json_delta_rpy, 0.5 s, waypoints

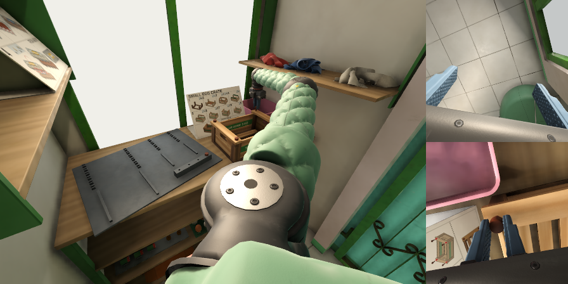R 154 -1256 181, -7 -8 -99, -74 67 0, 19. L 456 466 51, 6 16 -98, 25 -96 -15, 110. Base. Head -72 34. Camera 81 -87 662, 26 -78 -56, -95 -31 0

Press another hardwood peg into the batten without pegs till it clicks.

{"right": {"position": {"x": -0.4, "y": 0.1, "z": -16.5}, "rotation": {"roll": 0.2, "pitch": 0.0, "yaw": 0.8}, "grip": 0.00}, "left": {"position": {"x": 0.3, "y": 0.1, "z": -0.3}, "rotation": {"roll": -0.1, "pitch": 0.0, "yaw": 0.0}}, "base": {"forward": -0.1, "left": 0.0, "turn_left": 0.0}, "head": {"pan": 0.5, "tilt": 0.0}}
